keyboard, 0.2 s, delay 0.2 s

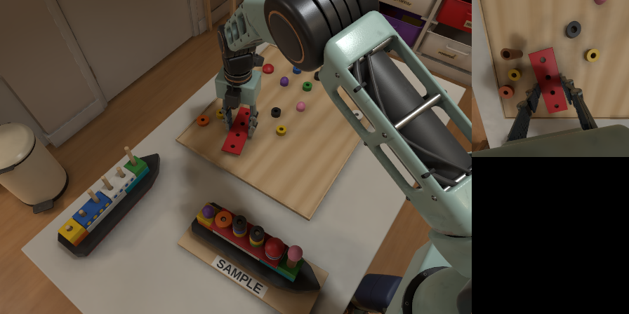R -6 724 582, 1 100 0, 94 -1 -33, 51. Base. Camera 767, -2 83 55, 100 2 0

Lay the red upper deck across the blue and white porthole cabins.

> a21 r24 s15 e1 x12
